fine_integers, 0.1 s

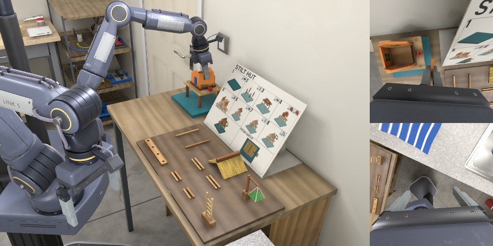R 290 -403 303, 0 0 -100, -50 -87 0, 110. L 524 464 200, 20 6 -98, 32 -95 1, 5. Base. Camera 511 -907 827, -5 84 -54, 100 6 0
28976,-40275,30335,30331,-8148,38,11000,52362,46375,19980,-30535,-5102,-3203,521,0,0,0

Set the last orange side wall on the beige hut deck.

28981,-40254,30338,30332,-8150,38,11000,52709,51310,20779,-29970,-6898,-3146,21,-1,-2,-5
